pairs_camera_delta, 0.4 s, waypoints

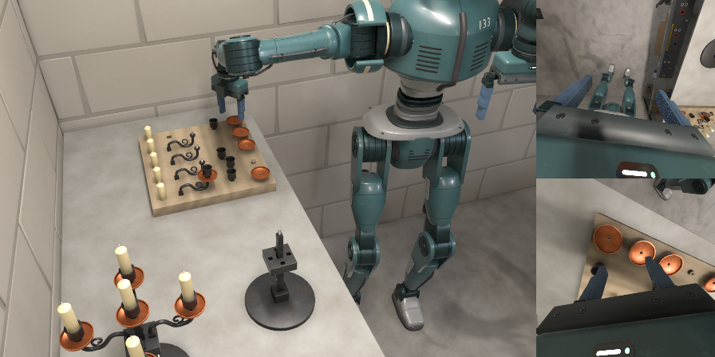R -115 -209 1552, 2 78 62, 81 36 -47, 66. L 486 -136 984, 2 78 63, -99 8 -7, 110. Base. Camera 1780, -2 -78 -63

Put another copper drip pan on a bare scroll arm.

R: position x=+9 y=-24 z=+39 rotation rx=+0.6 ry=-5.8 rz=-4.7 | L: position x=+0 y=+0 z=+0 | base forward=+0 left=+0 turn_left=+0.0
